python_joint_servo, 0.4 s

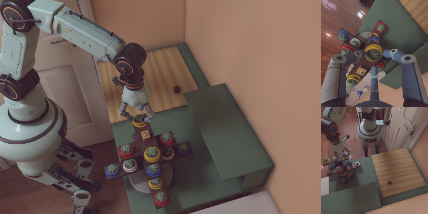R joints 28 16 90 4 68 -45, 439 -223 309, 0 0 -100, 96 28 1, 47, tips 0 -31 146, 27 16 146, -27 15 146. Torso joints 292. Base. Camera 473 -899 1130, 4 65 -76, 99 -11 -4
arm.servo_j([0.484, 0.276, 1.568, 0.065, 1.192, -0.791])
arm.gripper.move(0.047)
arm.move_thumb(0.000, -0.031, 0.146)
arm.move_index(0.027, 0.016, 0.146)
arm.move_middle(-0.027, 0.015, 0.146)
torso.move(0.292)
base.move(0.000, 0.000, 0.000)

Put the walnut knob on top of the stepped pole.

arm.servo_j([0.350, 0.261, 1.567, 0.049, 1.199, -0.708])
arm.gripper.move(0.026)
arm.move_thumb(0.000, -0.026, 0.145)
arm.move_index(0.019, 0.011, 0.144)
arm.move_middle(-0.020, 0.011, 0.144)
